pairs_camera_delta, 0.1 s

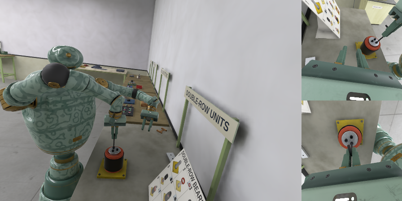R -201 197 846, -12 95 30, -96 -3 -27, 5. L -29 172 943, -23 76 -60, -97 -17 15, 30. Base. Camera 667, 13 -95 -29

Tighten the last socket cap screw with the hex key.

R: position x=+0 y=-3 z=-1 rotation rx=+0.0 ry=-0.8 rz=-0.2 grip=-5 | L: position x=+0 y=+0 z=+0 | base forward=+0 left=+0 turn_left=+0.0
